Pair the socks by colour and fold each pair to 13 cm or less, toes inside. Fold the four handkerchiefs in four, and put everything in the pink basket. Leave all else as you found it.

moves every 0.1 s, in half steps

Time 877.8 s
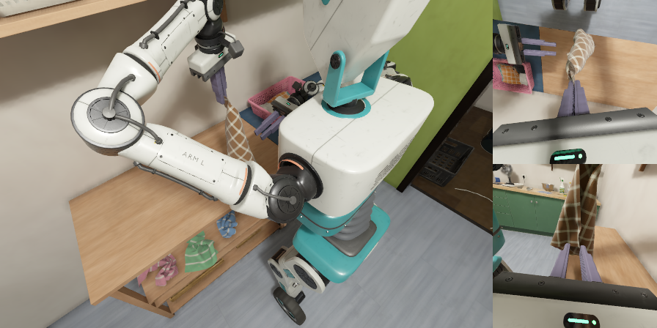C549 R499636405424528441439500579023e624615460 L474590395495597523441516421002e446545314

hold
hold
hold
hold
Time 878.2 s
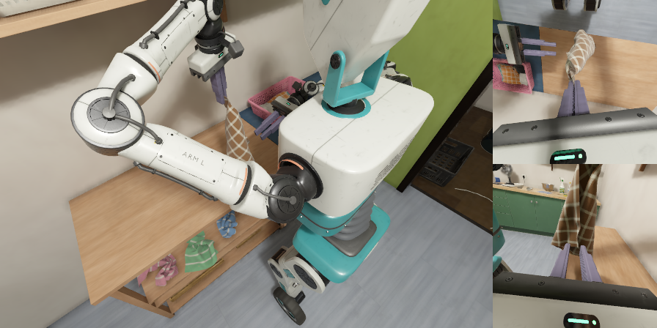C549 R499636405424528441439500579023e624615460 L474590395495597523441516421002e446545314

hold
hold
R486504497502498496497
R472506492507496490500
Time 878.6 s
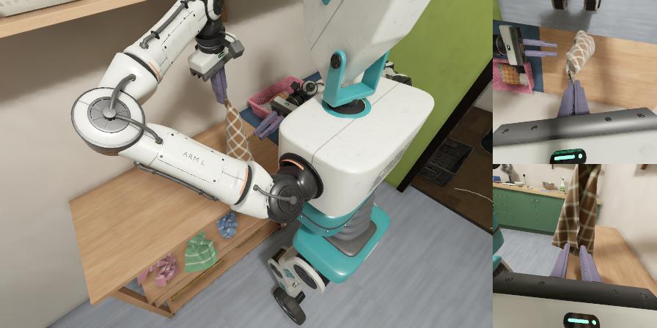C549 R497637405425530441438500578023e622615461 L474590395495597523441516421002e446545314

R469506488509496488500
R475506489509496490500
R481508489506498494500
R484506491
